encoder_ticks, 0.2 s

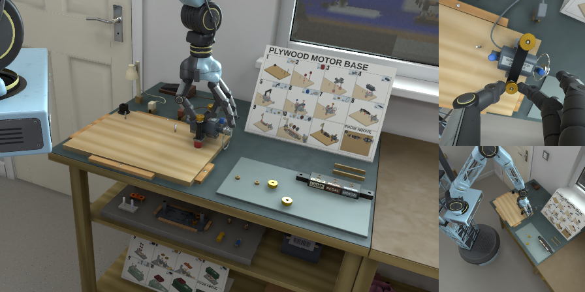R joints -38 39 -10 119 10 22 48, 564 270 114, 5 -2 -100, 89 -45 5, 19, tips 0 -23 175, 30 95 176, 0 19 178, -30 95 176. Torso joints 600. Base. Camera 206 -774 615, 33 81 -48, 94 -33 8
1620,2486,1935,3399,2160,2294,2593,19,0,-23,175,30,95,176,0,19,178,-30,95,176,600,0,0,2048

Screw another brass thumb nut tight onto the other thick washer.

1619,2486,1934,3399,2162,2296,2596,7,0,-24,175,30,95,176,0,19,178,-30,96,176,600,0,0,2048
